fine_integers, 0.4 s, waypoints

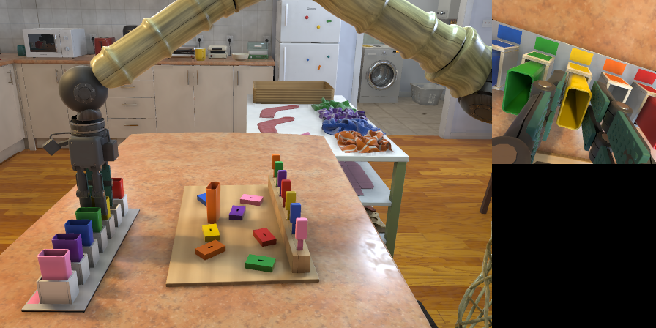R 817 -674 82, 0 0 -100, -66 -75 0, 30. Base. Camera 1112 126 454, -62 -71 -34, -75 66 1
81670,-67377,8216,29423,-10997,10,3009,0,0,0

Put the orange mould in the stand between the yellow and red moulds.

81719,-67345,9561,29423,-10996,50,3776,0,0,-1
